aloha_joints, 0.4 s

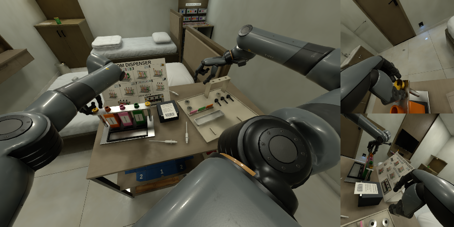R joints 107 132 -109 102 147 -60 -52, 432 -501 242, 16 30 -94, 82 48 29, 19, tips 17 22 124, 26 72 125, 6 44 75, -13 40 67. L joints 97 1 -89 34 82 -111 140, 655 3 161, -1 0 -100, 5 -100 0, 31, tips 17 -23 124, 26 -71 125, 6 -71 124, -13 -40 66. Torso joints 610. Base. Head -38 48. Camera 112 -49 563, 53 -41 -74, -62 -79 0
[1.685, 0.018, -1.549, 0.587, 1.432, -1.943, 2.440, 0.33, 0.017, -0.023, 0.124, 0.026, -0.071, 0.125, 0.006, -0.071, 0.124, -0.013, -0.040, 0.066, 1.873, 2.302, -1.908, 1.789, 2.558, -1.049, -0.912, 0.20, 0.017, 0.022, 0.124, 0.026, 0.072, 0.125, 0.006, 0.044, 0.075, -0.013, 0.040, 0.067, 0.610, 0.000, 0.000, 0.000, -0.662, 0.837]

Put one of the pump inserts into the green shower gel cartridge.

[1.681, 0.023, -1.547, 0.598, 1.431, -1.943, 2.446, 0.27, 0.017, -0.028, 0.124, 0.025, -0.065, 0.125, 0.006, -0.067, 0.124, -0.013, -0.040, 0.066, 1.873, 2.302, -1.908, 1.789, 2.558, -1.049, -0.911, 0.20, 0.016, 0.022, 0.124, 0.026, 0.072, 0.125, 0.006, 0.044, 0.074, -0.013, 0.040, 0.067, 0.610, 0.000, 0.000, 0.000, -0.662, 0.837]
